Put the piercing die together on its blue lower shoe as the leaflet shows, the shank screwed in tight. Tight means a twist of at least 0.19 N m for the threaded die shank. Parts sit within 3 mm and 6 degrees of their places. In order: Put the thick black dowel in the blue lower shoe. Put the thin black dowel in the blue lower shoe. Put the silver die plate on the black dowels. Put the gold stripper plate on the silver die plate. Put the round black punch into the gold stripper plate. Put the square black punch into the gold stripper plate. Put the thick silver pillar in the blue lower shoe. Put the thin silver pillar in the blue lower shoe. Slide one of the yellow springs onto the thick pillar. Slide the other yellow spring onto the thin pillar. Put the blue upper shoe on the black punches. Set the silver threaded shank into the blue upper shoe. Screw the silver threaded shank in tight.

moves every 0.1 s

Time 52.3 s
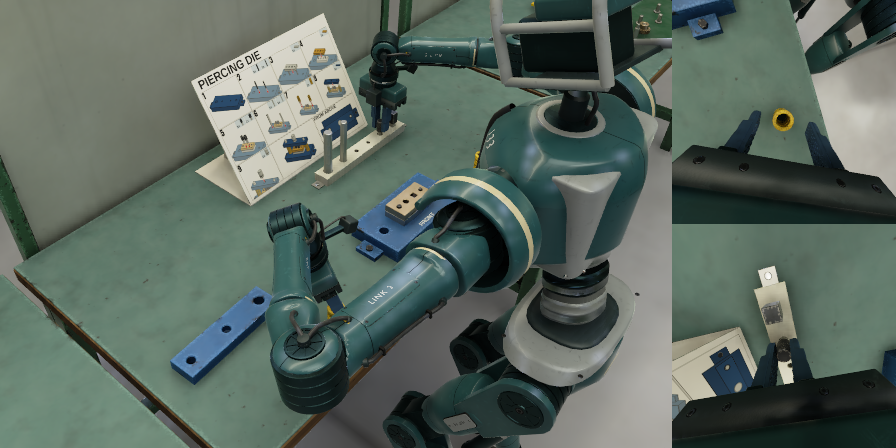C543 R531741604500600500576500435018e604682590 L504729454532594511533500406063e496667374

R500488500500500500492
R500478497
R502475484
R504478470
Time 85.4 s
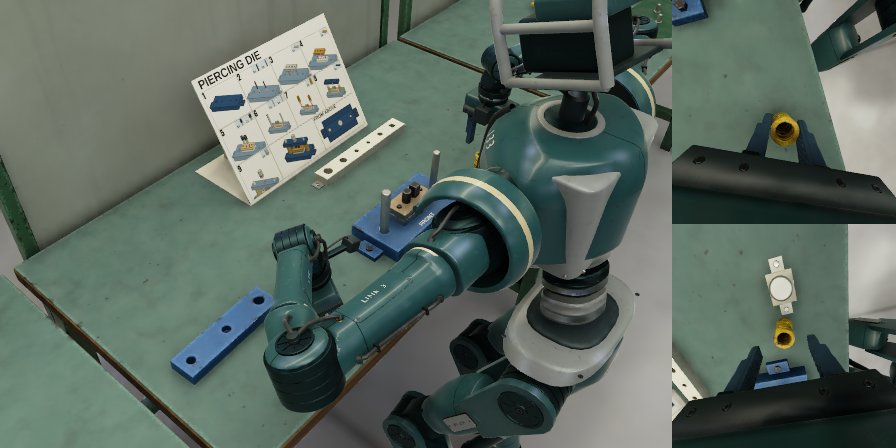C543 R587729568500600500576500435064e661669585 L505740455532594511533500406032e494669376

L503490508
L506478518500499500500
L510470529500494500500
L513466537500489500500e480502526
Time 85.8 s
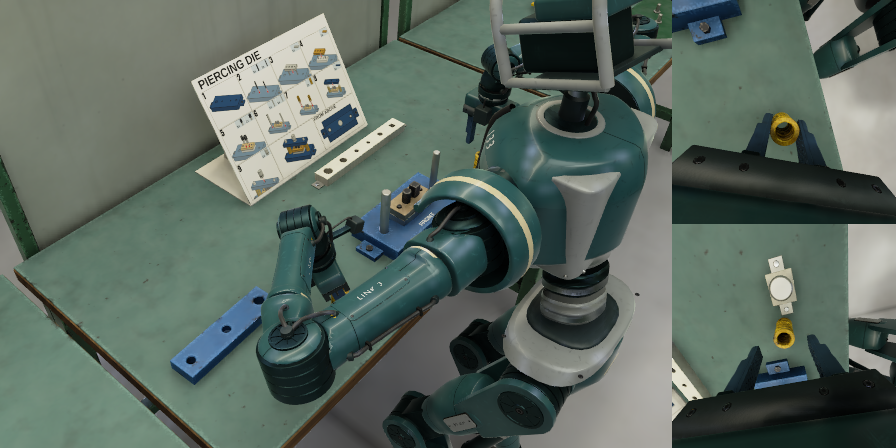C543 R588729568500600500576500435064e661669585 L508732462532594512536500407032e490670380

L514465540500487500500e477498533
Re499497501 L515465541500487500500
L515465541501487499500
L514465541501487499500
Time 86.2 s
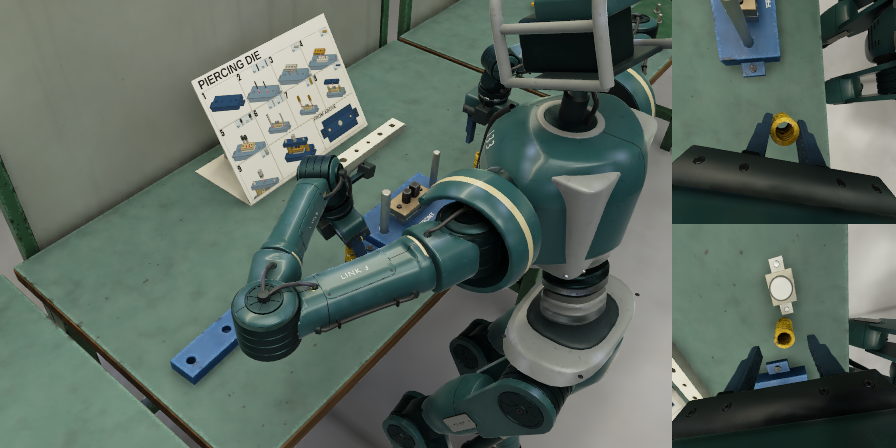C543 R587729568500600500576500435064e661668585 L514717479529594518553500415032e480669396

L514465541501486500500
L515465541500486500500
L514466542500486500500
L514471541501487500500
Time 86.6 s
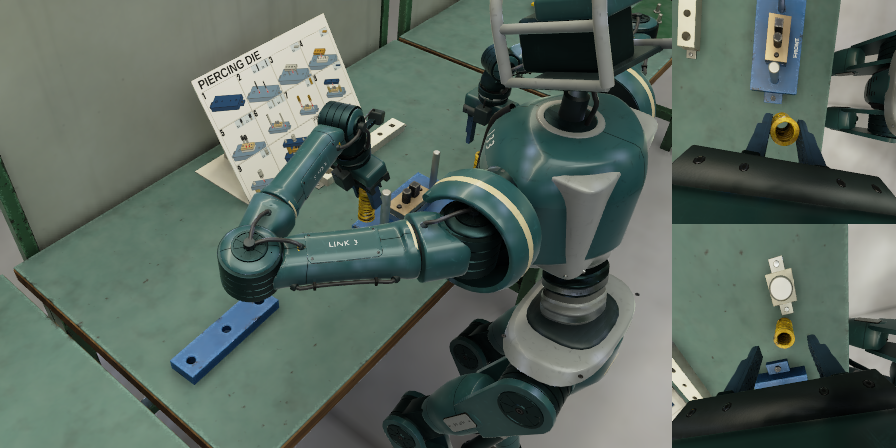C543 R587729568500600500576500435064e661668585 L520702497524594523570500428032e474663418

L512487534501491500500
L509503525
L505507514
L502504505500499500500
